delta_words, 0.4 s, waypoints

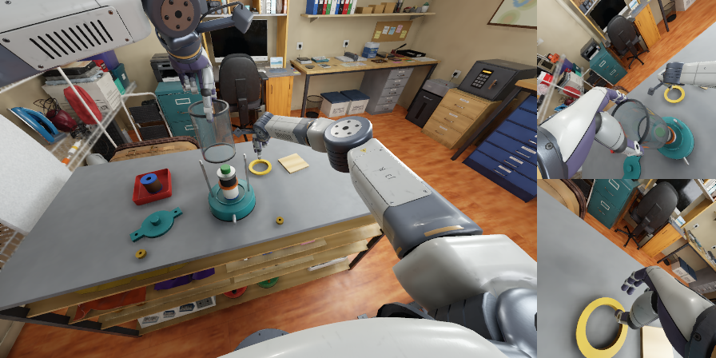R -48 512 679, 0 100 0, -22 0 97, 38, tips 15 20 124, 24 73 125, 7 73 125, -10 41 66, -21 39 60. L -144 188 437, -2 100 0, 20 1 -98, 92, tips 15 5 124, 24 -101 125, 6 -102 125, -10 -43 56, -22 -42 51. Base. Camera 568, 0 71 70, 100 0 0

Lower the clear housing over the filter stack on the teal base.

R left 1 up 1 near 1 tipaway 0 open 1t500500500i500500500m500500500r500500500l500500500 L right 5 down 2 near 3 ccw 1 close 15t501476502i499512503m500510501r500501501l501500500 B500500500
